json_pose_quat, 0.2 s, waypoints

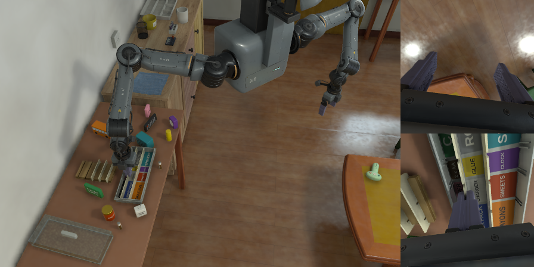R 34 -692 705, 1 0 -100, 64 76 0, 1. L 187 399 626, 0 0 -100, -14 99 0, 94. Base. Camera 993 -909 1974, -57 35 -74, 55 84 -2
{"right": {"position": [0.034, -0.692, 0.705], "rotation": [0.003, 0.343, 0.939, 0.000], "gripper": 0.001}, "left": {"position": [0.187, 0.399, 0.626], "rotation": [0.000, 0.071, -0.997, 0.001], "gripper": 0.094}, "base": [0.000, 0.000, 0.000]}

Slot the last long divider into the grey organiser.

{"right": {"rotation": [0.004, 0.343, 0.939, -0.001], "gripper": 0.016}, "left": {"position": [0.187, 0.398, 0.626]}}
